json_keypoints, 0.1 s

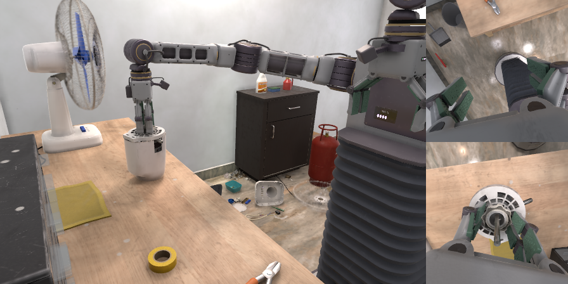R 713 -479 190, 0 1 -100, 40 92 0, 55. L 436 135 322, 0 0 -100, 0 -100 0, 112. Camera 1003 439 490, -48 -80 -36, -86 51 0
{"right": {"points": [713.8, -479.6, 309.6, 698.4, -513.2, 189.4, 728.5, -444.2, 189.8]}, "left": {"points": [437.1, 135.0, 442.4, 436.5, 69.2, 322.2, 436.4, 201.2, 322.5]}}

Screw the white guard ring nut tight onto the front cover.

{"right": {"points": [713.6, -479.6, 305.8, 693.5, -506.1, 185.7, 732.9, -451.2, 186.0]}, "left": {"points": [437.2, 135.0, 442.3, 436.7, 69.0, 322.3, 436.6, 201.0, 322.3]}}
